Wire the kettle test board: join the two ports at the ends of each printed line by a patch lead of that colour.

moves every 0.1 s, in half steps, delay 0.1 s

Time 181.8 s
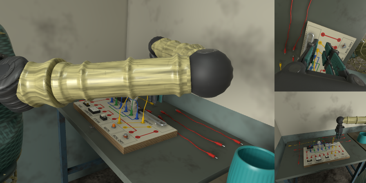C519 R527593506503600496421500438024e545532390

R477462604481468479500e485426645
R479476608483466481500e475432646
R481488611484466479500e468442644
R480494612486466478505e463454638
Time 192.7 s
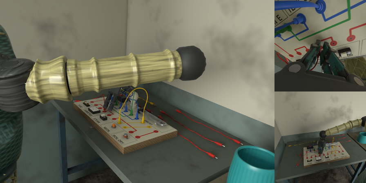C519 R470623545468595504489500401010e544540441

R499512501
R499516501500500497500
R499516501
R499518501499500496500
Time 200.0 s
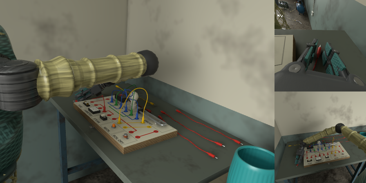C519 R419633595417553486483500599025e513555502

hold
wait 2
R500500500
R497496500
hold
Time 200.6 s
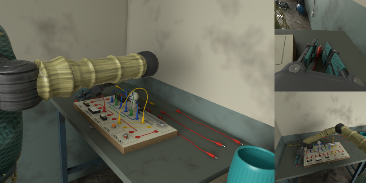C519 R419633595416553486483500598026e513556502

R496496498
R497504500
R499508501
R500508500
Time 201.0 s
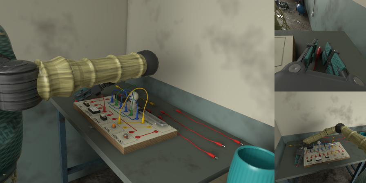C519 R418633595416553486483500599026e513556502

R499506499500500500475
hold
R500506500499500499500
hold
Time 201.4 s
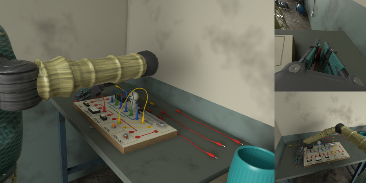C519 R418633595416552486483499599011e513556502

R500502500
R501482499e503488497
R505456493502496496500e508468491
R515430481502486487500e503440495
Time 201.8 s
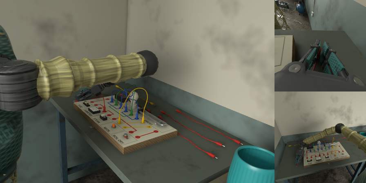C519 R418632595416553485483500599010e513555502

R526418466505472479500e497412494
R539416451510460469500e492392494
R547428436515450463500e488388489
R551448425521444460500e490394482
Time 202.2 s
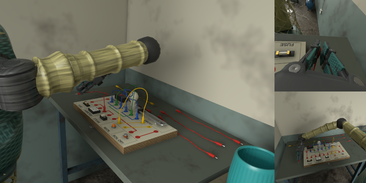C519 R424616588428565475466499594010e513538500

R548472419523440460500e491404475
R546488419526440463500e498414467
R544494417532440466500e504422459
R543496419536442471500e516428443
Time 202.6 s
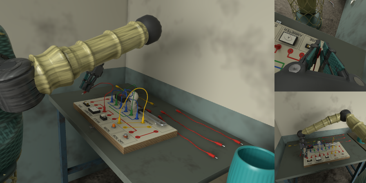C519 R434609571463586465430499572010e512518494

R543496419538442474500e524436430
R541494420541442480500e533444417
R541494420542442484500e545460403
R544496423542444490500e557480387
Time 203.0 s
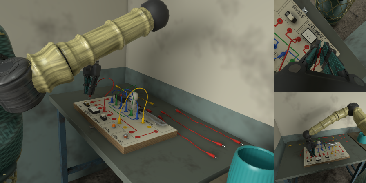C519 R443609554493598483407499536010e518504479

R549498429543444494500e565498372
R567498446543444499500e560494355
R583500461544444504500e550484340
R590506468542444508500e545498331
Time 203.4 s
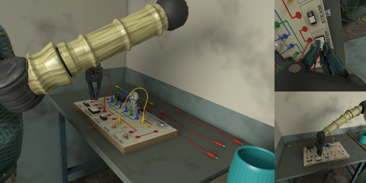C519 R454608539499599514400500494010e530501452

R587512468540446512500e542524334
R570526467536452513500e536544355
R549540464532456514500e529556385
R521548478521470511500e514532450
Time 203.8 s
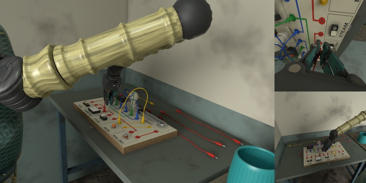C519 R472611532480590540410500456010e539506417

R503548497e504506507
R495534507500496500500e498498528
hold
hold
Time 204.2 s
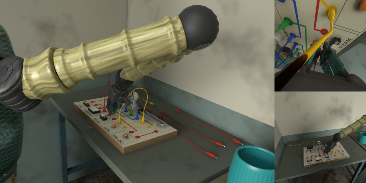C519 R475621530470584544417500444010e540510413

hold
hold
R499500501
hold
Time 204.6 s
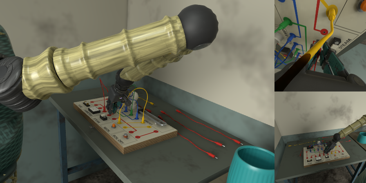C519 R475620530470584544417500444010e540510413

hold
R500508503
R500514503
R500516503
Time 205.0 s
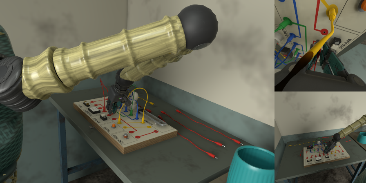C519 R475621530470584544417500444010e540510414

R499514501
R500512500
R500510500
R500508500
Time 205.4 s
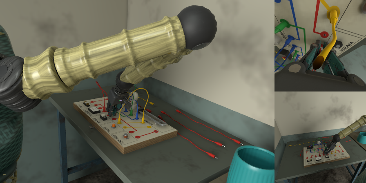C519 R475624530470584544417500444010e541511416

hold
hold
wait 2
R499506501499500499510
R499506501499500499506
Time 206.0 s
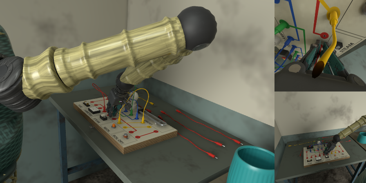C519 R475625530470584545417500444010e541511416

hold
hold
R499498499499500499500
R500496500489500491500
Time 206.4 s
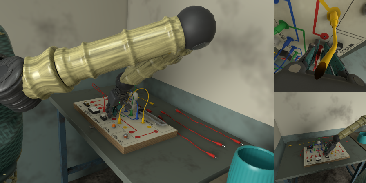C519 R475625531470584544417500444017e541511417

R499492501478500485500
R496488504473500482500
R497488503473500482500e467444565
R500494500484500488500
